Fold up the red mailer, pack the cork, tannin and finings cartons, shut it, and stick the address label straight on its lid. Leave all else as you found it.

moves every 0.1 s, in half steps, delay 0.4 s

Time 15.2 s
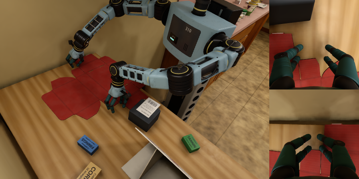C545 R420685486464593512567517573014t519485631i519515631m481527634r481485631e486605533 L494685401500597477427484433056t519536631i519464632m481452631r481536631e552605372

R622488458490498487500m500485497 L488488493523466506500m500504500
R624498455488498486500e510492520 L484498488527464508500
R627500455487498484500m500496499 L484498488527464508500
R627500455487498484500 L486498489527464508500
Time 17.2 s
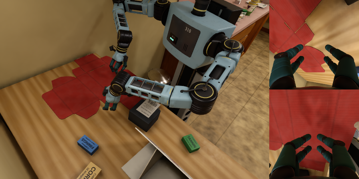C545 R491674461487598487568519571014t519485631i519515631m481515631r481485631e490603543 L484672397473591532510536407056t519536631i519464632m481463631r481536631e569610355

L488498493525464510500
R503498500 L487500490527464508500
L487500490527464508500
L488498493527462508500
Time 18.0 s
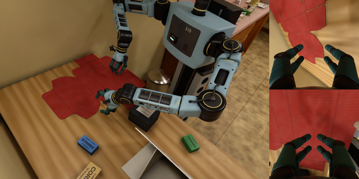C545 R491674461487598487568519571014t519485631i519515631m481515631r481485631e490603543 L478672394448575541541564435056t519536631i519464632m481463631r481536631e578615351

L487498497527464508500e518532506
L488496499525466510500e530574524
L494498495518476506500e527574527
Le518550519
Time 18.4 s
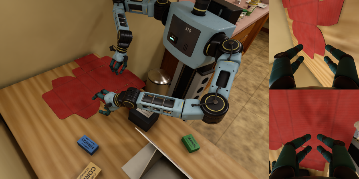C545 R492674461487598487568519571014t519485631i519515631m481515631r481485631e490603543 L475672393435566538550575456056t519536631i519464632m481463631r481536631e582618350

hold
hold
hold
hold
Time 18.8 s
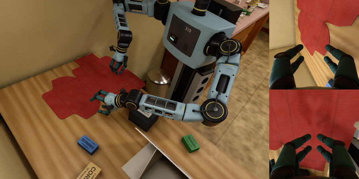C545 R492674461487598487568519571014t519485631i519515631m481515631r481485631e490603543 L472671392426558534553581476056t519536631i519464632m481463631r481536631e586627353

hold
L502498501
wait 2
L500498500
L498498499 B498499500
L495498493 B496499500
L493498492 B494498500
L490498487 B492497500
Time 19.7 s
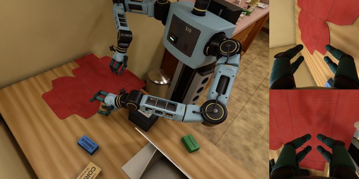C545 R491674461487598487568519571014t519485631i519515631m481515631r481485631e490603543 L472671392426558534553582477056t519536631i519464632m481463631r481536631e587629354

L487498484 B490497501
L484498482 B489496501
L482498478 B488496501
L480500477 B486495500
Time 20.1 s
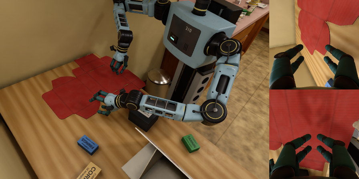C545 R492674462487598487568519571014t519485631i519515631m481515631r481485631e491603544 L472671392426558534553582477056t519536631i519464632m481463631r481536631e587629355

L477500474 B485495500
L477498474 B485495501
L475498473 B485495501
L474498472 B485495501
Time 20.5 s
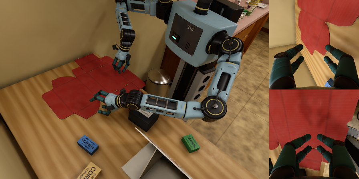C545 R496674466487598487568519571014t519485631i519515631m481515631r481485631e494603547 L473671392426558534553582477056t519536631i519464632m481463631r481536631e588629359

L475498473 B485495501
L477498474 B486495500
L479498475 B487495500
L480498477 B488496500
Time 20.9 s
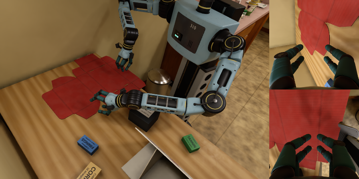C545 R500674471487598487568519571014t519485631i519515631m481515631r481485631e498603552 L473671392426558534553582477056t519536631i519464632m481463631r481536631e589628366

L483500479 B489496501
L486498482 B490497501
L488498486 B492497501
L491498488 B494498500
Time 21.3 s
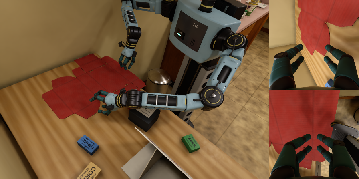C545 R504674476487598487568519571014t519485631i519515631m481515631r481485631e502603557 L472671392425558534553582477056t519536631i519464632m481463631r481536631e589628373

B496499500
L498500496
hold
hold
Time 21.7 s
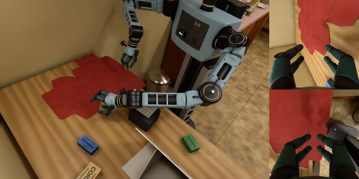C545 R507674479487598487568519571014t519485631i519515631m481515631r481485631e505603560 L473671392425558533553582477056t519536631i519464632m481463631r481536631e589628379

L502498501
hold
hold
hold
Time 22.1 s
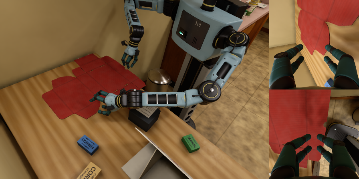C545 R508674479487598487568519571014t519485631i519515631m481515631r481485631e506603561 L472671392425558533553582477056t519536631i519464632m481463631r481536631e589628380

R510530503496504505500 L499516504500502500500
R518558504491508508500 L497534508500504500500
R518570506484508518500 L494546511500506500500
R513560506477504523500 L494546511499506502500
R509542505480502520500 L497532508
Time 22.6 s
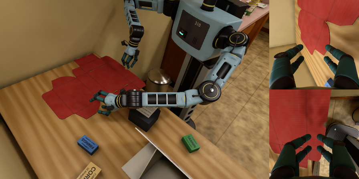C545 R508674479487598487568519571014t519485631i519515631m481515631r481485631e506603561 L472672392425558533553582477056t519536631i519464632m481463631r481536631e589628380

R508528503486500512500
R506520502492500507500
R504518501496500505500
R503518500
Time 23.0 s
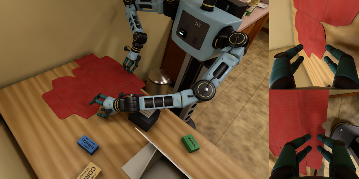C545 R510685480477595478568532566014t519485631i519515631m481515631r481485631e507608562 L471679393426557536552582475056t519536631i519464632m481463631r481536631e586630384

R500518500498500503500
Rm500502501
Ri500503501
Rm500503501
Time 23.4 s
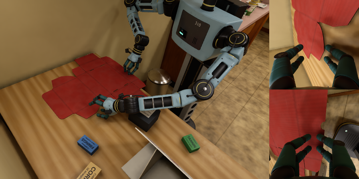C545 R511689480473592474567538564013t519485631i519514631m481514631r481485631e509611564 L471680394426557536551582475056t519536631i519464632m481463631r481536631e585631386

hold
hold
Ri500504501m500504501 L483498522
L463498544
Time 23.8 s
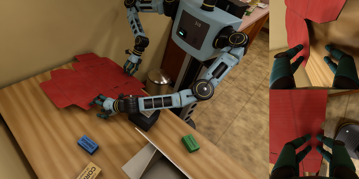C545 R511690480472592473566539564012t519485631i519513631m481513631r481485631e509612564 L471680394426557536551582475056t519536631i519464632m481463631r481536631e585631386

Ri500504501 L447498560
R500500500501500498500i500504501m500504501 L447496560499502502500
R498482499510500490500i500504501m500504501 L467494545492510504500
R497464498519500482500m500504501 L488492529483520509500
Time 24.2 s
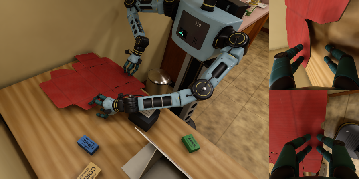C545 R511690480472592473566539564013t519485631i519514631m481514631r481485631e509612564 L469680395426557536551582475056t519536631i519464632m481463631r481536631e584631386

R491454493522496479500 L503490515477526513500
R486456489515492484500i500501501 L509488512477528513500
R474468485501486496500i500498500m500498500e492476494 L509490507483520509500
R464482482488480509500
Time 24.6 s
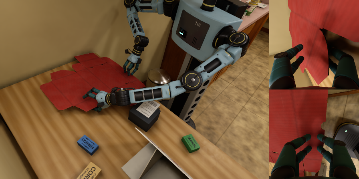C545 R510689480475594475567535565015t519485631i519516631m481516631r481485631e509611564 L461680405427557537549582471056t519536631i519464632m481463631r481536631e575628396

R455492480479476517500
R452496480475474519500
R452498480475472519500
R454502481474472520500
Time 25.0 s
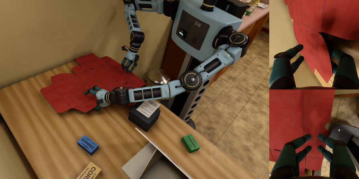C545 R507682478483597481566526571016t519485631i519517632m481517632r481485631e507607561 L462679406429557541539580454056t519536631i519464632m481463631r481536631e574628397

R464514484472474519500
R476528491474476517500
R490534497480484512500
R497532500
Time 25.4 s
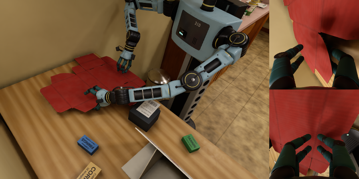C545 R498682474477591464551542575015t519485631i519516632m481516631r481485631e509606565 L462679407429557541538580454056t519536631i519464632m481463631r481536631e574628396

R502522501
Ri500503501
Ri500506502
R500508497500500500500m500506502
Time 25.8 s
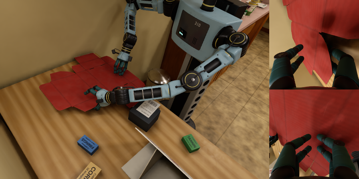C545 R494686472475583449537556574013t519485631i519514631m481515631r481485631e511607569 L462679407429557541538580454056t519536631i519464632m481463631r481536631e574628396

Ri500509503 Lr500499500
Ri500510504m500508503
R500508497i500511504m500509503
Ri500511504m500509503
Ri500512504m500510504 L501498498
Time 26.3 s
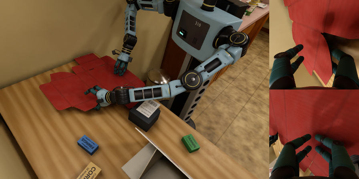C545 R494687473475582448536558574009t519485631i519510629m481511629r481485631e512608569 L462679407429557541538580454056t519536631i519464632m481463631r481537631e574628397

Ri500513504m500511504 Lr500498500
Ri500514505
Ri500515505m500512504 L501500498
Rm500513504
Ri500516505
Rm500513504 L502492501496508502500r500499499
Ri500517505m500514504 L501478506487520507500
L504464511479530514500
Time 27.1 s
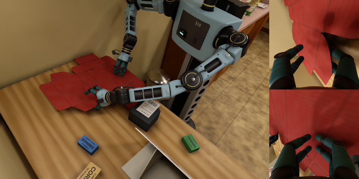C545 R494687473474582448535558574011t519485631i519512630m481512630r481485631e512608569 L462679407429557541538580454056t519536631i519464632m481463631r481536631e574628397

Ri500518505m500515504 L512458517475534516500r500499500
L521458519474536517500
Ri500519505m500515504 L525458520474536517500
Ri500520505m500515504 L528458522474538520500
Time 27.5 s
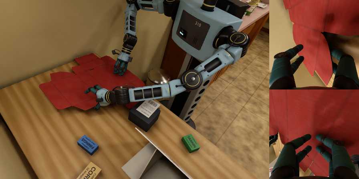C545 R494687473474582448535558574011t519485631i519512630m481513630r481485631e512608569 L462677407430557543533579448056t519536631i519464632m481463631r481536631e574627397

Rm500516504 L531460525474538520500
Ri500521505 L536462528475538519500r500497501
L538464530477538520500
Ri500522505 L541464532477538520500
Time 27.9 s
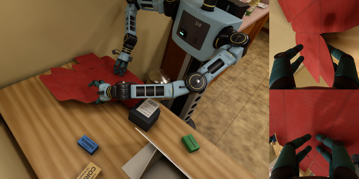C545 R494686473474582448535558574011t519485631i519512630m481513631r481485631e512608569 L465669410433557548512572431056t519536631i519464632m481463631r481537631e577626392

Rm500516503 L544466537478538521500r500494500
Ri500523505m500517503 L549468541478538521500t500497500i500504499m500504499r500494500
L554472545477538523500t500493499i500510498m500510498r500490499
Ri500523505 L555478543477536523500t500489498i500514497m500515497r500485498
